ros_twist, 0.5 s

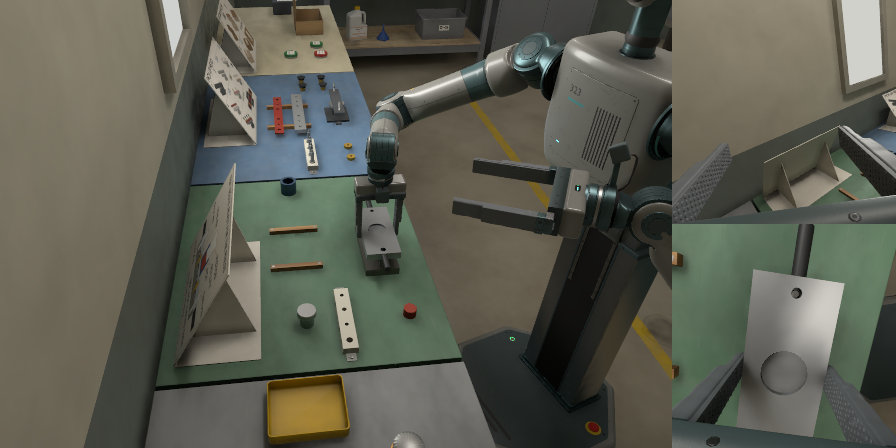R 495 -260 921, 0 0 -100, -95 30 0, 90. L 586 185 1362, 66 -74 -7, -75 -66 -5, 128. Base. Camera 1071 744 1829, -33 -72 -61, -91 41 0

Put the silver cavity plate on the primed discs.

right_twist: {linear: {x: 0.001, y: 0.000, z: -0.024}, angular: {x: 0.00, y: 0.00, z: 0.00}}
right_gripper: {position: 0.080}
left_twist: {linear: {x: 0.000, y: 0.000, z: 0.000}, angular: {x: 0.00, y: 0.00, z: 0.00}}
left_gripper: {position: 0.128}
cmd_vel: {linear: {x: 0.000, y: 0.000}, angular: {z: 0.000}}
